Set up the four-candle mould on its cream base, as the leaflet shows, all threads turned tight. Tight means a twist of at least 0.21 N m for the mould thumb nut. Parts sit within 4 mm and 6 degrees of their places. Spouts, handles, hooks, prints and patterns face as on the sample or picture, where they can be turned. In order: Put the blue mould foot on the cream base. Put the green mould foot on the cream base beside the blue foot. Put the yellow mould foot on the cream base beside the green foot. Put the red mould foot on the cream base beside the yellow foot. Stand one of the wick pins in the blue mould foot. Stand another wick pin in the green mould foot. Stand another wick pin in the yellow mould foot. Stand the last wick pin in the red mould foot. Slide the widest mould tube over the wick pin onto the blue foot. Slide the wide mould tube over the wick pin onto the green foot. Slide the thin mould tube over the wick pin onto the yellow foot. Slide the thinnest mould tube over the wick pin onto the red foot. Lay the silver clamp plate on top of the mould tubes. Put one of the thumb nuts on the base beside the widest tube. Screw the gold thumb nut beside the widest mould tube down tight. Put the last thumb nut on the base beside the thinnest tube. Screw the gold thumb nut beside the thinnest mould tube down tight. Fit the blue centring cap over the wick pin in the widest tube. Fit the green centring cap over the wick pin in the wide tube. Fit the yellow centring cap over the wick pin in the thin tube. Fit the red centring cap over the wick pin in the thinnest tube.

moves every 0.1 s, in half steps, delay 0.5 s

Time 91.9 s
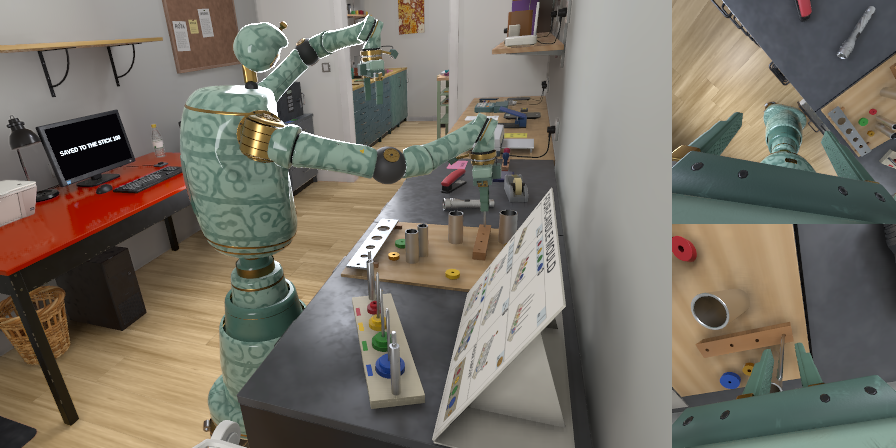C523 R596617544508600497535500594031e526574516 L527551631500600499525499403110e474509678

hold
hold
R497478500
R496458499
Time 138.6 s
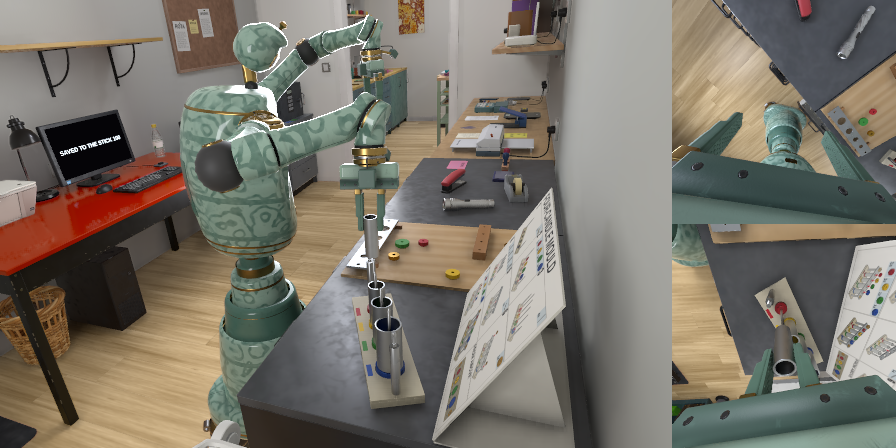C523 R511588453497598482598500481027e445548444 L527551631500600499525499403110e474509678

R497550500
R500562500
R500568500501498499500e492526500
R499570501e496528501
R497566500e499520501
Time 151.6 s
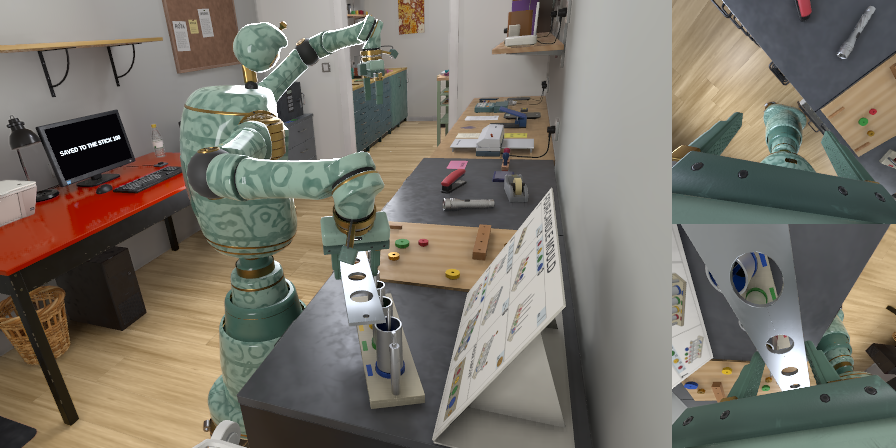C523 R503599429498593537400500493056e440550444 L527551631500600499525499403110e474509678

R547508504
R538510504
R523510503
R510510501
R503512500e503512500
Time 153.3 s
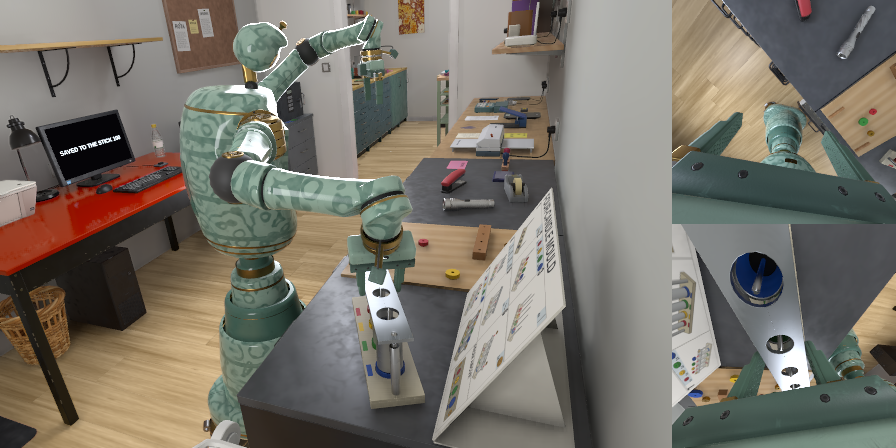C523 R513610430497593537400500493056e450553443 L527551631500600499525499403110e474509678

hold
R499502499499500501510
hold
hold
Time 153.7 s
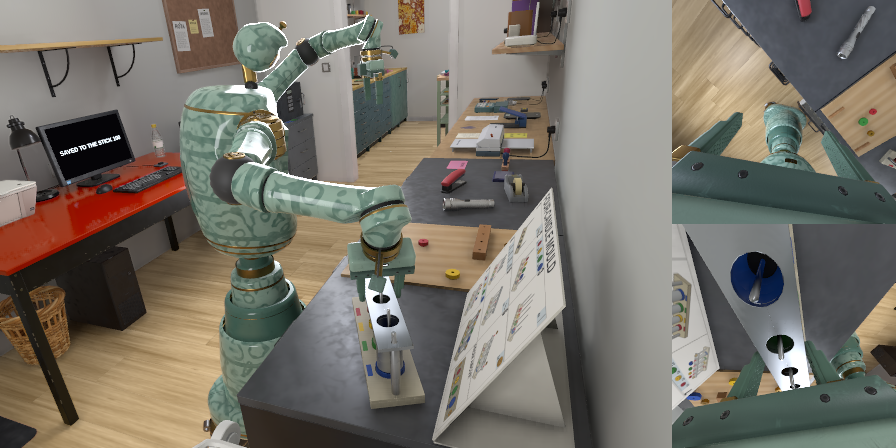C523 R513612430498593538400500494056e450554443 L527551631500600499525499403110e474509678

hold
hold
hold
R500474500
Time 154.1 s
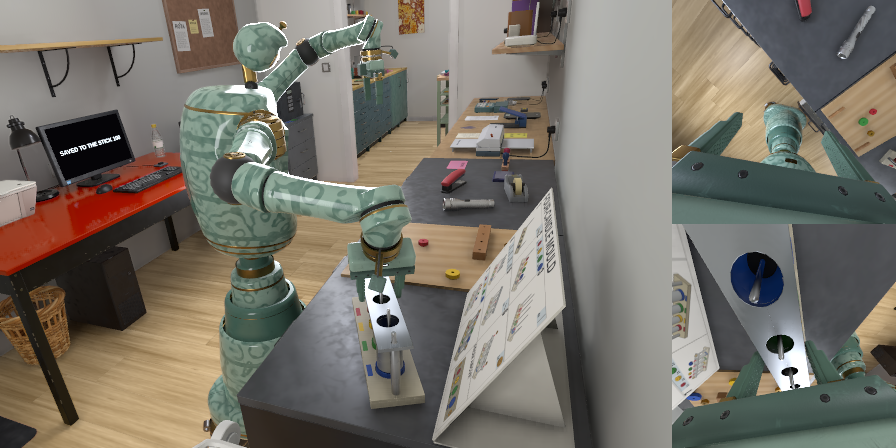C523 R513613430498593538400500494066e450554443 L527551631500600499525499403110e474509678

R500450508499500499497
R496454538496492499500e473496502
R492472571493484499500e467500502
R494492592490482499500e470500502
R495506599489480500496e479500502
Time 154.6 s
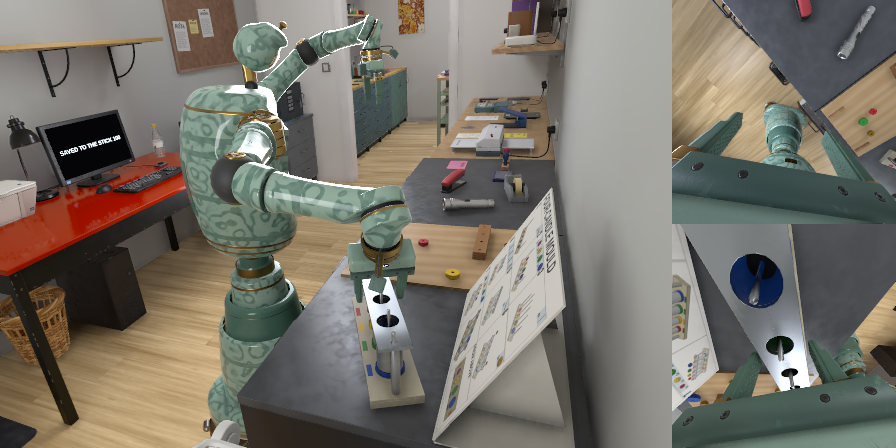C523 R513612430497593537400500494066e450554443 L527551631500600499525499403110e474509678

R497510600489478497500e487502502
R500510603489478497497e500502500
R504510605489478497500e516500498
R508512603490478496497e533500498
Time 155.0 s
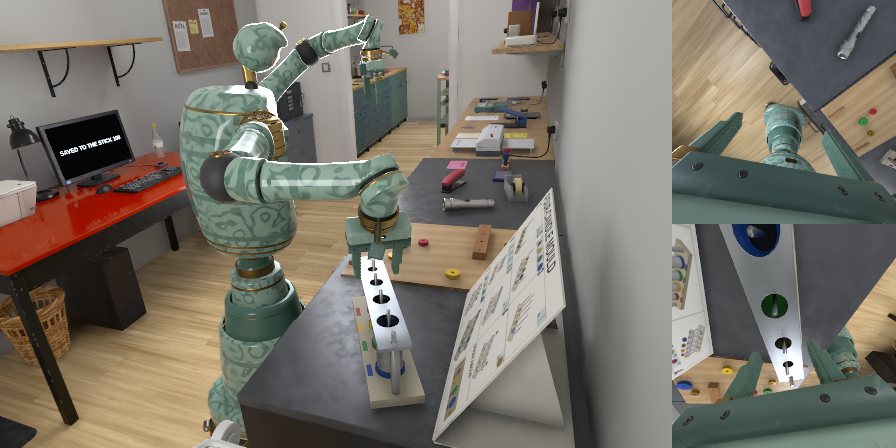C523 R512604440496595532401500486063e446552443 L527551631500600499525499403110e474509678

R512512602490478496500e542500497
R518510602491478494500e562500499
R527510599490478493500e576500502
R534510597490478493495
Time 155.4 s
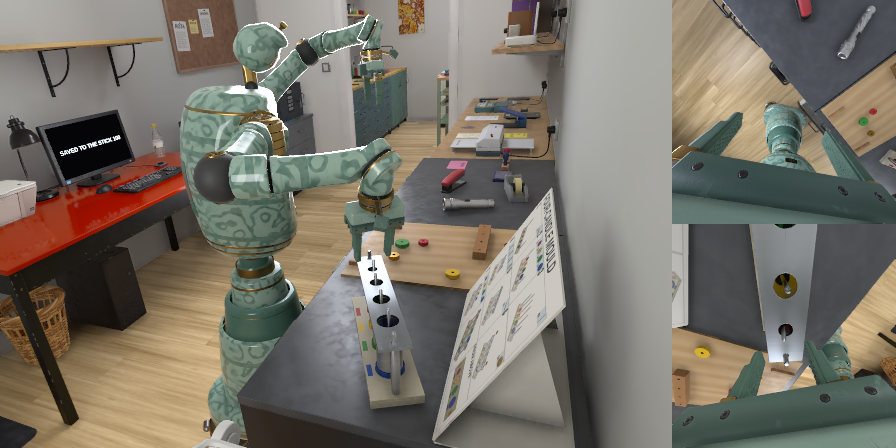C523 R512606463493597522404500471056e443553444 L527551631500600499525499403110e474509678

R538512596491478494500
R542518591490478493500
R539536583491482492500
R533554572494484494500
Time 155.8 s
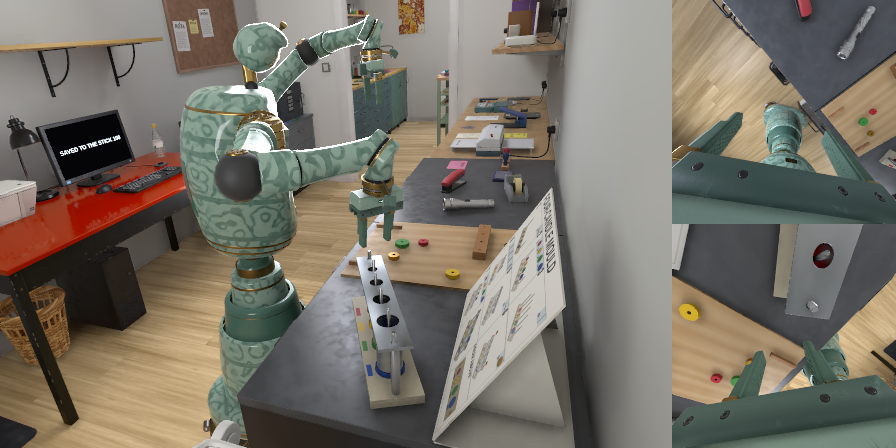C523 R516609487494599511412500453053e457552443 L527551631500600499525499403110e474509678

R523568548496488496500
R512572525499494496497
R503554508500498497497
R500530500500500500497
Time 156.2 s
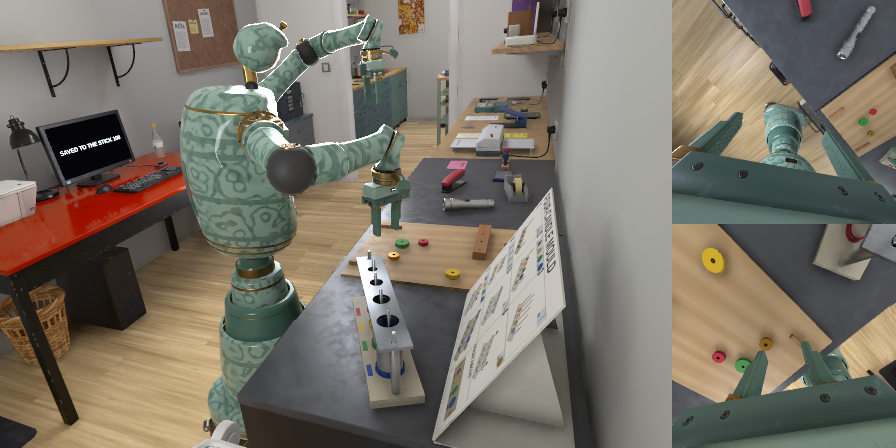C523 R524612505497600503419500441048e475553447 L527551631500600499525499403110e474509678

R500512497500500500500
R499504499
hold
hold
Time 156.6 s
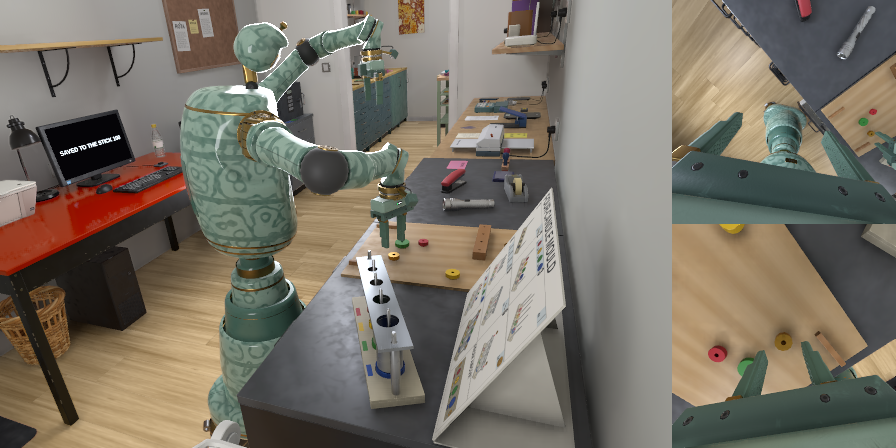C523 R528628514500600500423500436045e491557454 L527551631500600499525499403110e474509678

hold
R500510500500510500500
R499522499500520500500
R499528499500516500500
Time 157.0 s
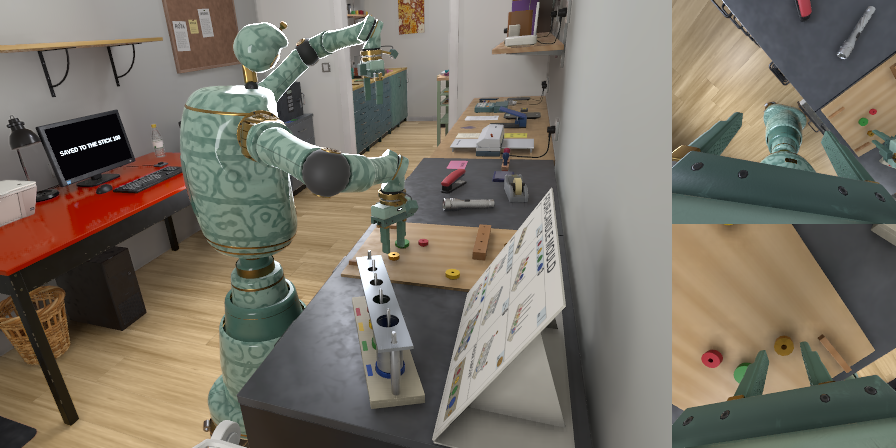C523 R528630514500600500423500436045e491558454 L527551631500600499525499403110e474509678

R500528500
R499516501
hold
hold
R499500499501500499460
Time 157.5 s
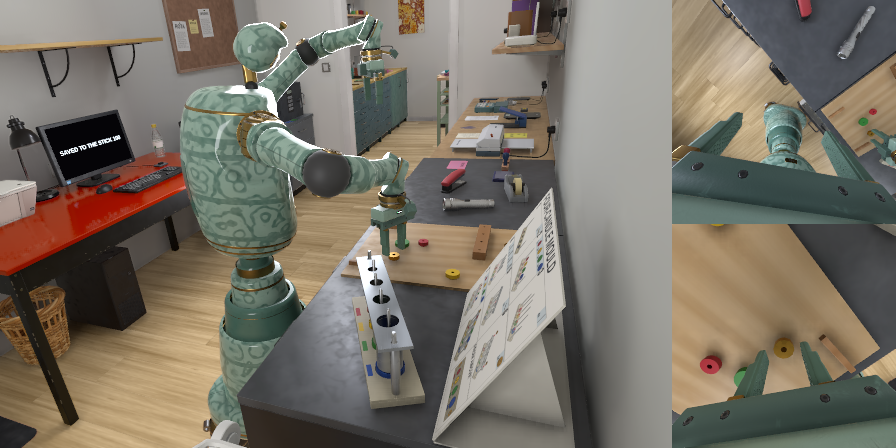C523 R528633514499600500418499443045e491559455 L527551631500600499525499403110e474509678

R500500500501500499460
R500498500500500500463
hold
hold
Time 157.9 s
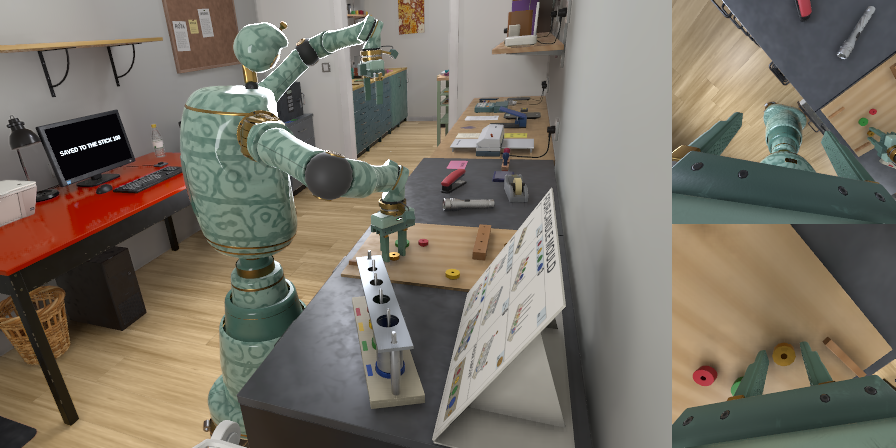C523 R528636514499600500417499444045e492559455 L527551631500600499525499403110e474509678

hold
R499480501
R499460496
R504452467500496500500
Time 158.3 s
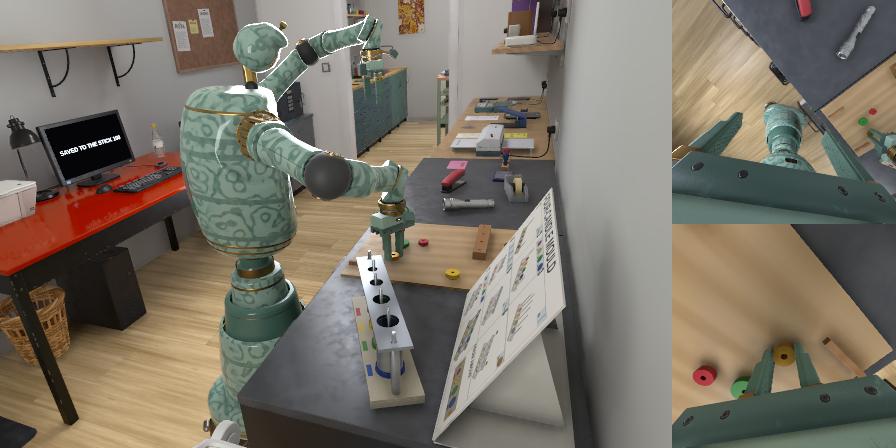C523 R528636514500600500417500444028e492559455 L527551631500600499525499403110e474509678

R509452439500490500500
R512460414500488500500
R514470399499486501500
R513474392499484501500
R513474392500484500500
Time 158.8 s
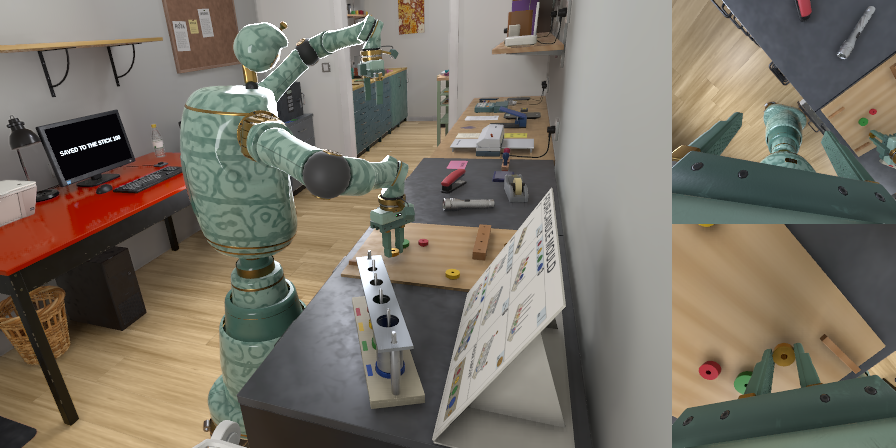C523 R528632514500600500417500444028e490558454 L527551631500600499525499403110e474509678

R510472392500484500500
R507472392497484500500e456498488
R504472392497484500500e462502491
R503472391500484500500e467502493
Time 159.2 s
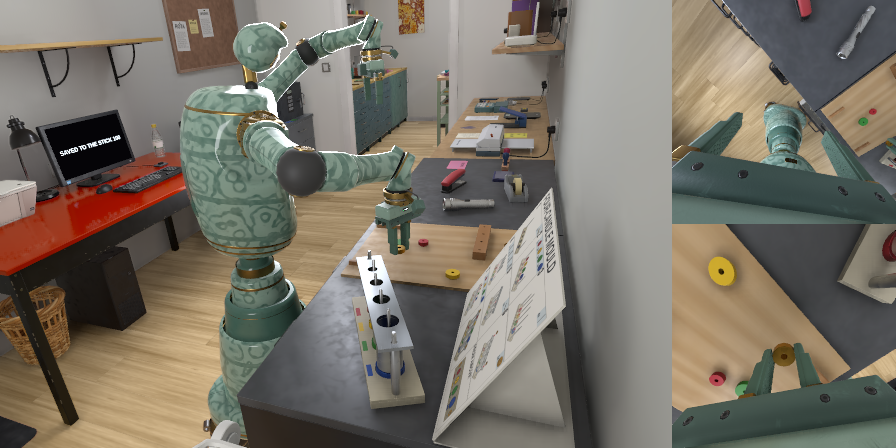C523 R531622493500600500424500435028e475553447 L527551631500600499525499403110e474509678

R499472393500484500500
R495474394497486500500
R493472393497486500500
R489472394499484501500
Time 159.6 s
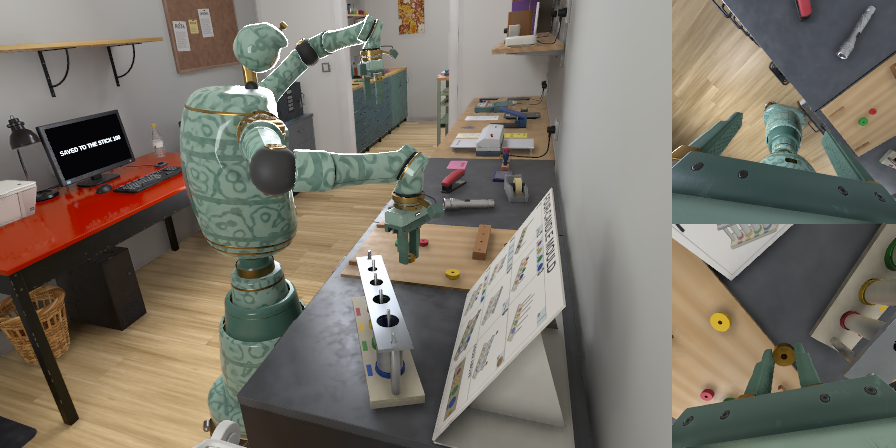C523 R533617473500600500431500428028e467552445 L527551631500600499525499403110e474509678

R483472394500484500500
R478472394499484499500e496506499
R471472396497484500500e500508500
R468472399497484500500
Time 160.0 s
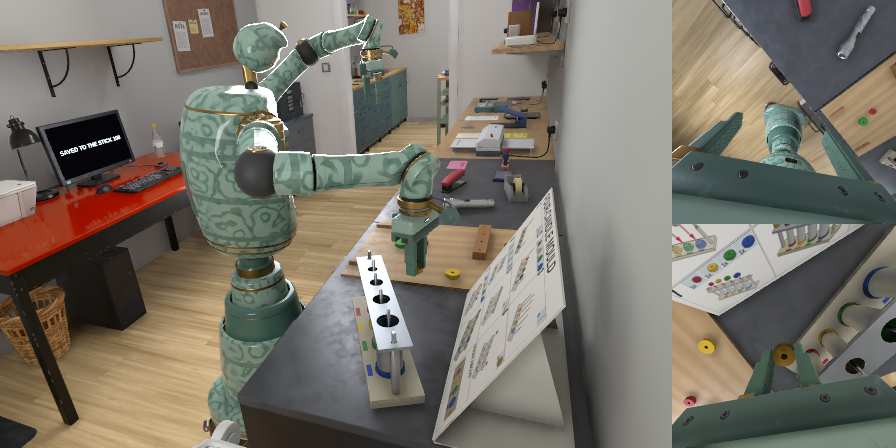C523 R533611449500600501440501420028e461552444 L527551631500600499525499403110e474509678

R469472397499484501500
R469474397499486501500
R471484407497486500500
R475494422497488500500
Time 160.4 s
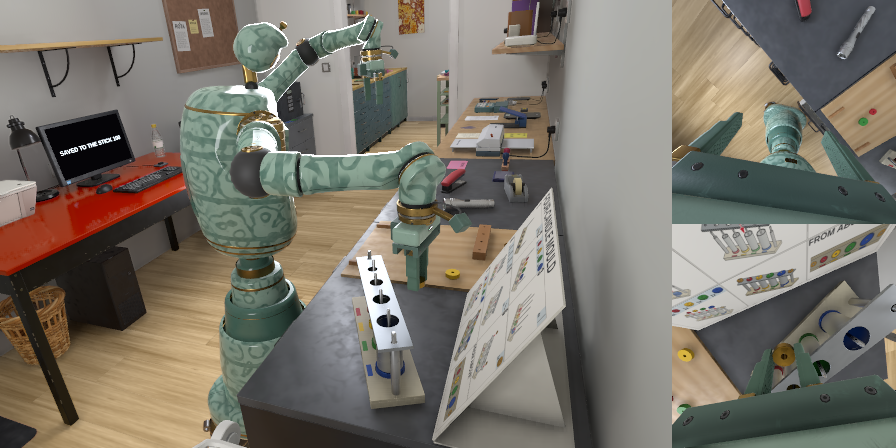C523 R530605425500600501450501413028e459552444 L527551631500600499525499403110e474509678

R484506454496492501500
R494516483
R500512497
hold
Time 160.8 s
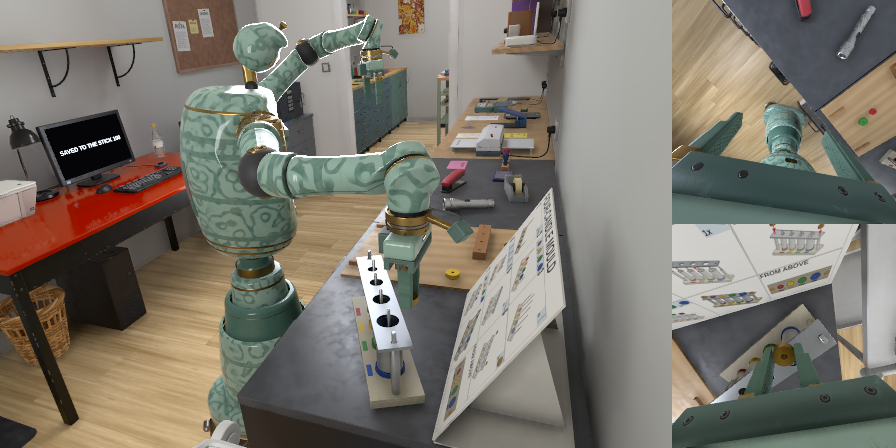C523 R523600403500600502460502408028e464552444 L527551631500600499525499403110e474509678

hold
hold
hold
hold
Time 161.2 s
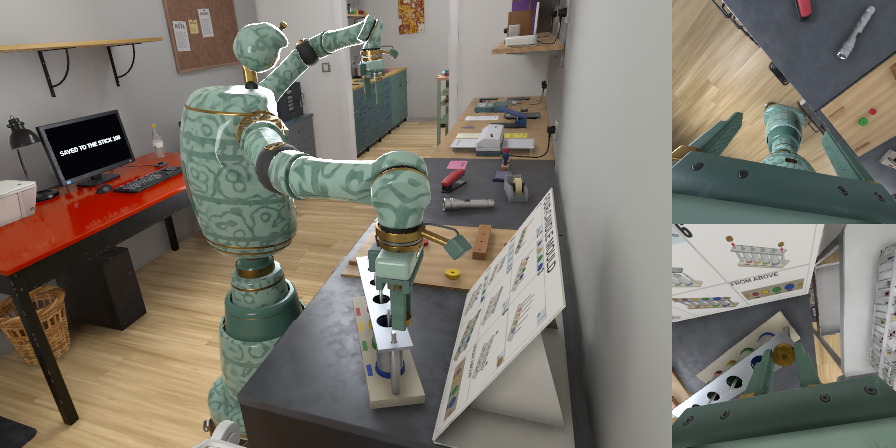C523 R519602392500600500466500406028e471551446 L527551631500600499525499403110e474509678

hold
R494502500
R489504503
R486504503
R486506503
R490508502
R494508500
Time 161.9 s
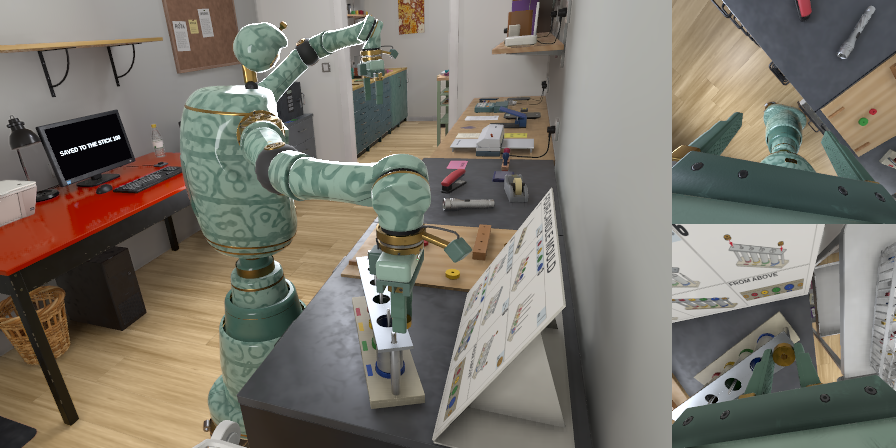C523 R519602392500600500466500406028e471551446 L527551631500600499525499403110e474509678

R497510500
R499514501
R497522500
R499528499
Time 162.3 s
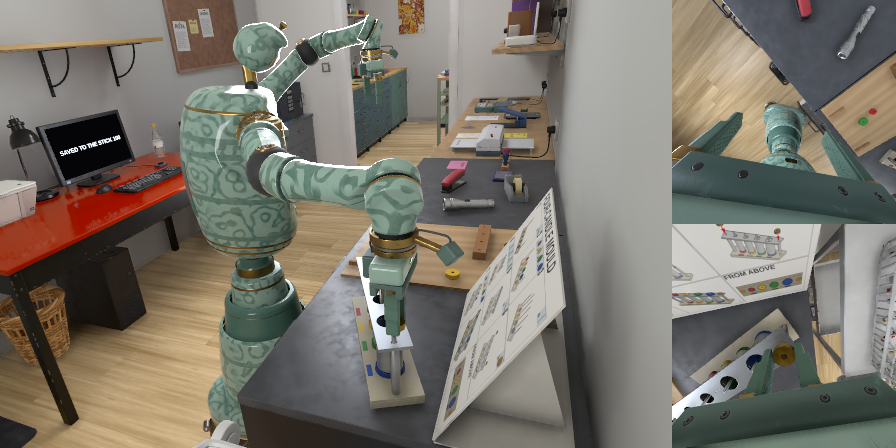C523 R516603392500600500466500406028e467552445 L527551631500600499525499403110e474509678

R499524499
hold
R501498501
hold
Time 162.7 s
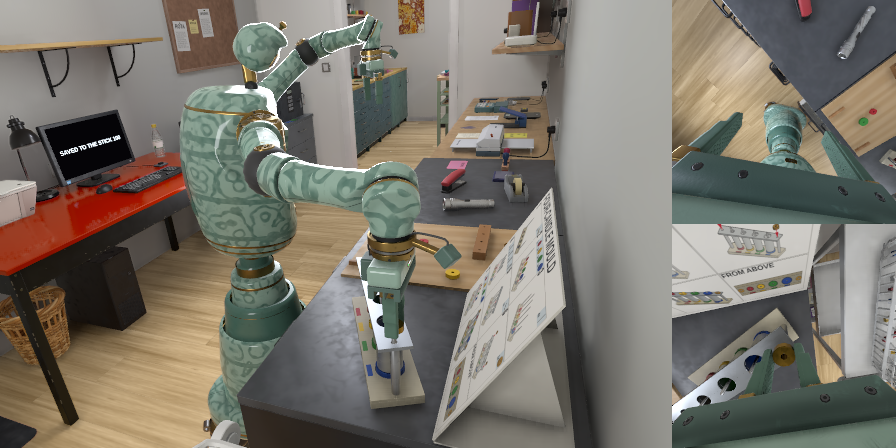C523 R516605392500600499466499406029e466552444 L527551631500600499525499403110e474509678

hold
hold
R501498501500500500510
hold
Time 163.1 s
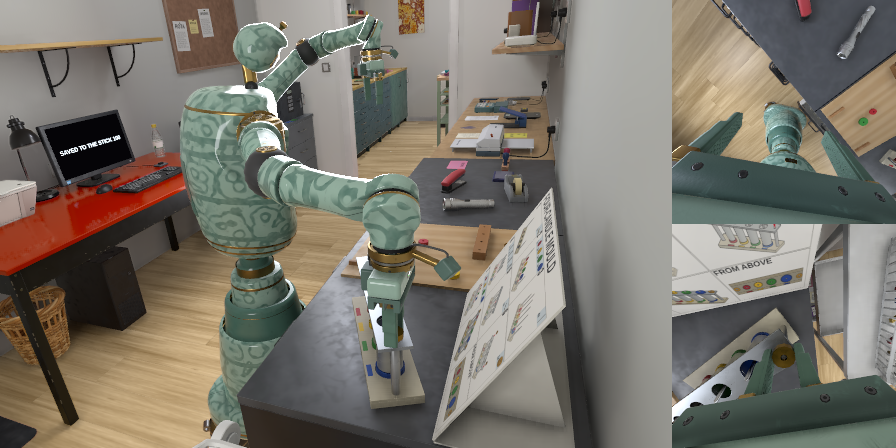C523 R516608392500600500466500406028e466552445 L527551631500600499525499403110e474509678

hold
hold
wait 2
R497498500
R496494499501500499462
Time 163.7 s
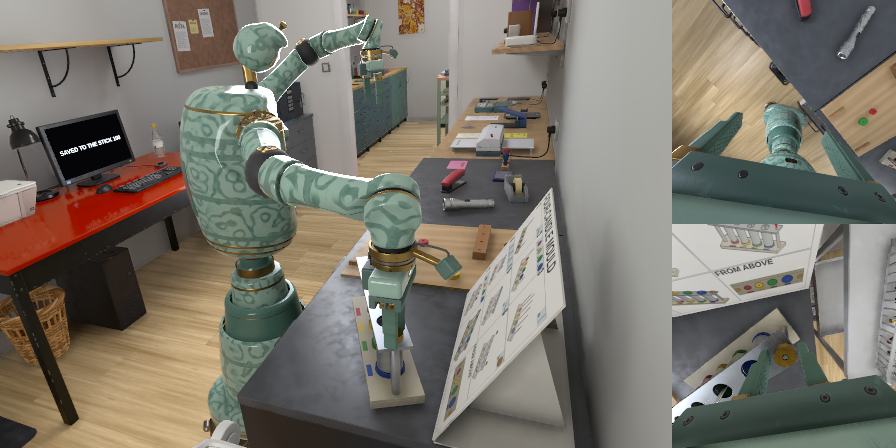C523 R516608392499600500466500406038e466552445 L527551631500600499525499403110e474509678

hold
R499498501500500500500
hold
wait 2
R499498501500544500500
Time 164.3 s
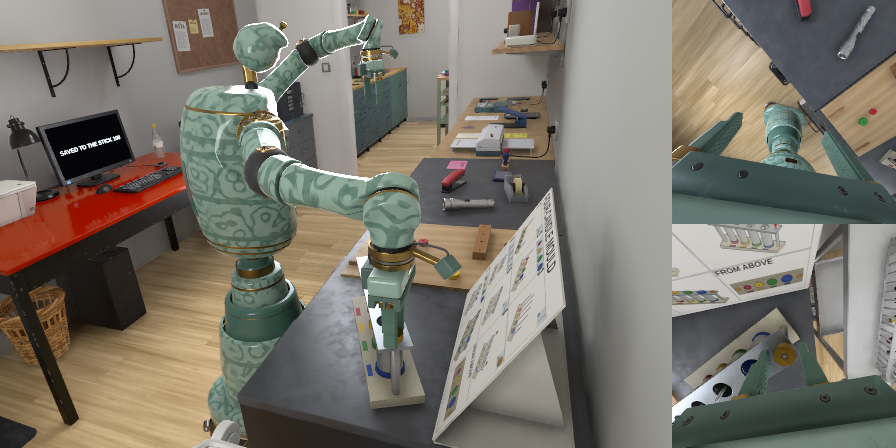C523 R516608392500600500466500406028e466552445 L527551631500600499525499403110e474509678

R499498501497588500500
R500498500497602500500
R500498500497604500500e501502499
R500498500497606500500
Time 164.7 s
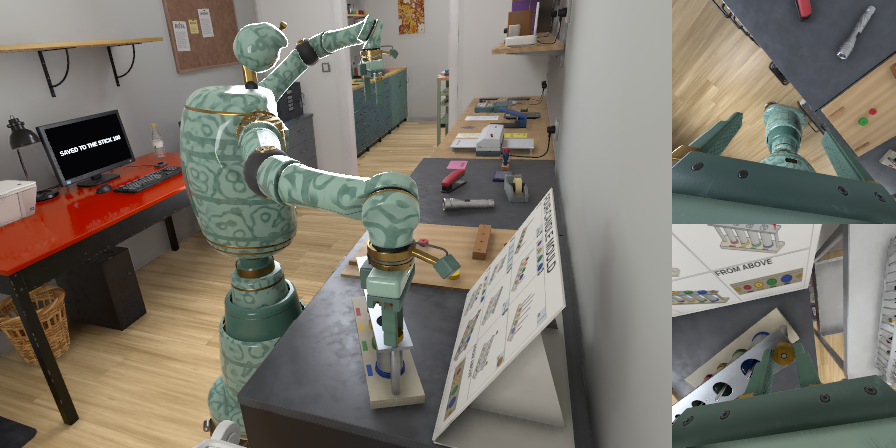C523 R516608392500600500466500406028e465552444 L527551631500600499525499403110e474509678

R500498500497604500500
R500498500497604500500
R499498499497604500500
R499498499499604499500
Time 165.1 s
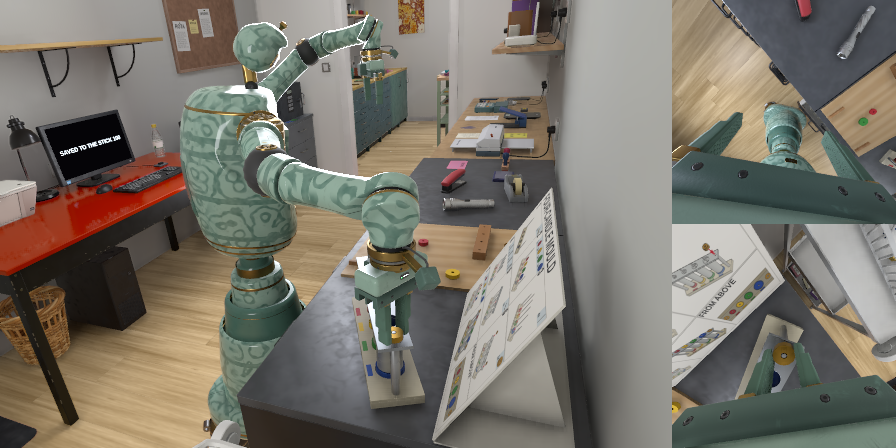C523 R516608392500600500412500452028e466552445 L527551631500600499525499403110e474509678

R499500499499604499500
R500500500497604500500
R500500500497596500510e497504497
R500500500499560499500
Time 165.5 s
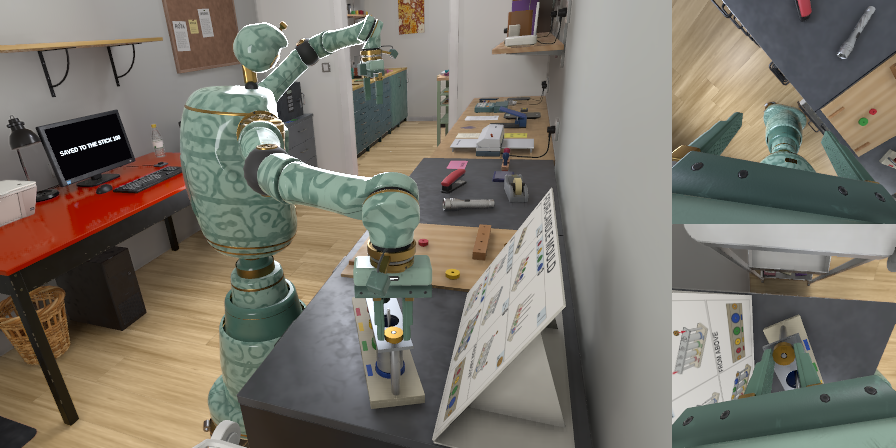C523 R516608392500600500402500519028e466551445 L527551631500600499525499403110e474509678

R500498500499522499500
R499498499
hold
hold
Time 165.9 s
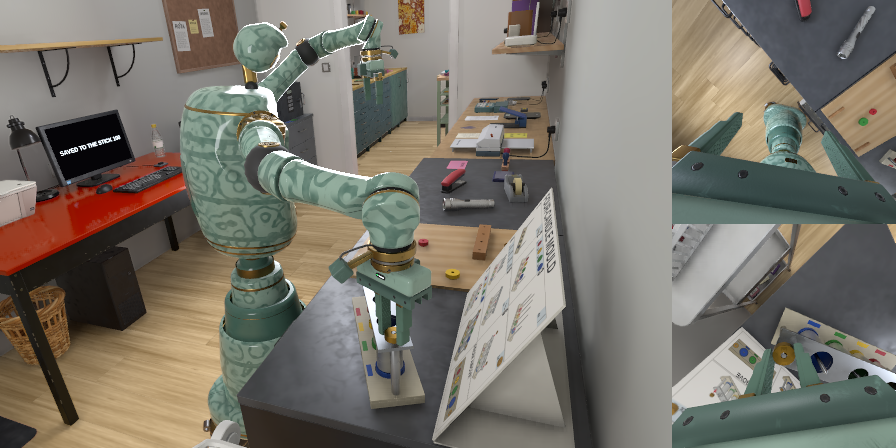C523 R516608392500600500450499587030e466551445 L527551631500600499525499403110e474509678

R499500501501454501500
R497498500501408501500
R500498500501392501500
R500498500501392499500
R500500500503392500500
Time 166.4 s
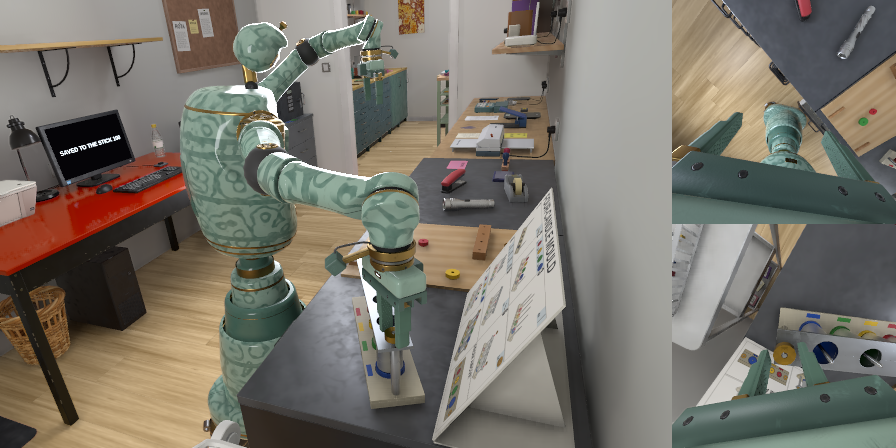C523 R516608392500600500459500591038e466551445 L527551631500600499525499403110e474509678

R497500500501392501500
R499500501501392501500
R497498500503392500500
R500498500503392500500e499508499
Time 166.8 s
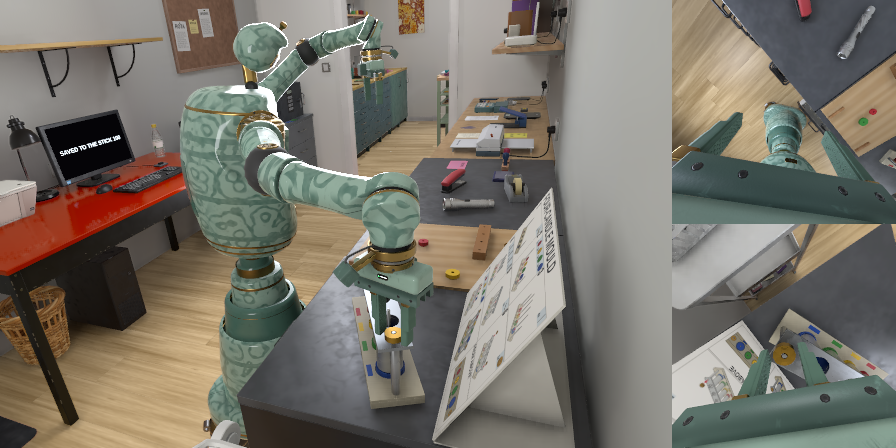C523 R516608392500600500418500557038e466551445 L527551631500600499525499403110e474509678

R500498500500392500500
R500500500500390500500
R499500501501392501500
R499498501501392501500
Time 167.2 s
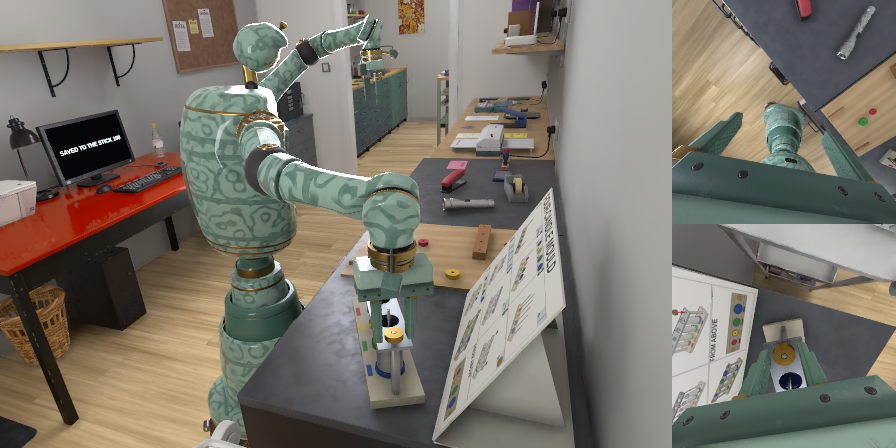C523 R516608392500600500405500469038e466551445 L527551631500600499525499403110e474509678

R500498500503392500500
R500500500503392500500
R500500500501392501500
R499498499500392500500
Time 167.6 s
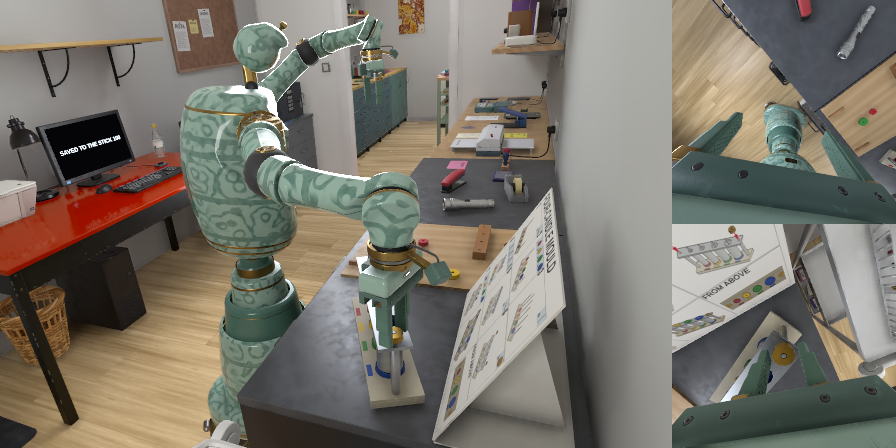C523 R516608392500600500458500409038e465552444 L527551631500600499525499403110e474509678

R500498500500392500500e497508500 Le499500501
R499498501501392501500
R499500501503392500500
R500500500503392500500
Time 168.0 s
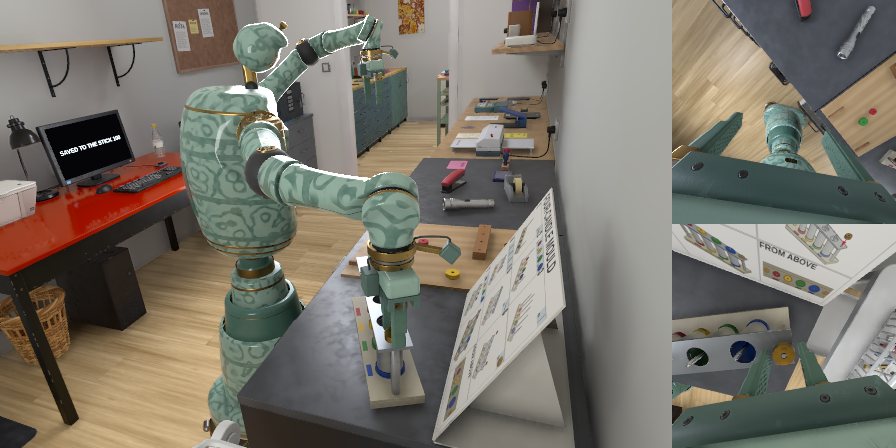C523 R516608392500600501528500404038e466552445 L527551631500600499525499403110e474509678

R500498500500392500500
R500498500500392500500
R497498500503392500500
R500500500503392500500
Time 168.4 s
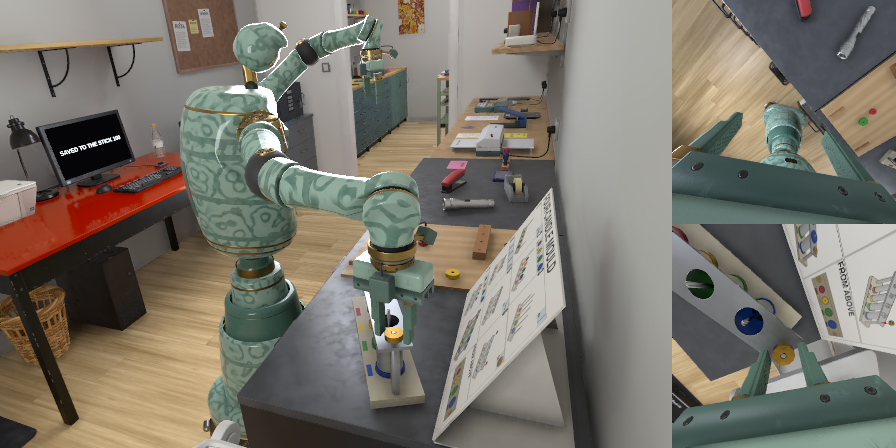C523 R516608392500600500590500455038e466554445 L527551631500600499525499403110e474509678

R500500500501398499500
R500498500500438500500e497508500 Le499500501
R497498500500478500500
hold
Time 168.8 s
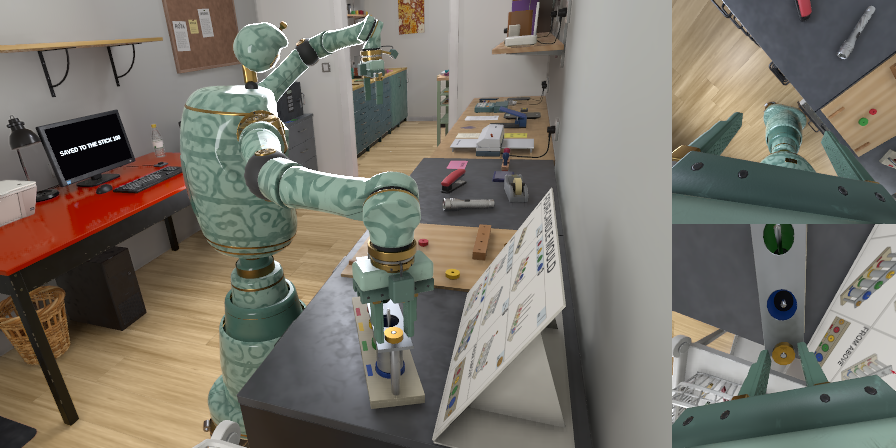C523 R516608392500600500594500535038e466554445 L527551631500600499525499403110e474509678

R499500501500500500462
hold
R500498500
hold
